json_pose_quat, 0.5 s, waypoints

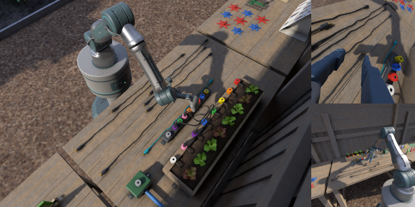R 567 134 63, -22 63 -75, 84 51 17, 48. Base. Camera 944 -373 987, -38 34 -86, 68 73 -1
{"arm": {"position": [0.567, 0.134, 0.063], "rotation": [0.261, -0.434, -0.828, -0.242], "gripper": 0.048}, "base": [0.000, 0.000, 0.000]}

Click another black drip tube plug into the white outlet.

{"arm": {"position": [0.570, 0.160, 0.052], "rotation": [0.191, -0.565, -0.744, -0.302]}}
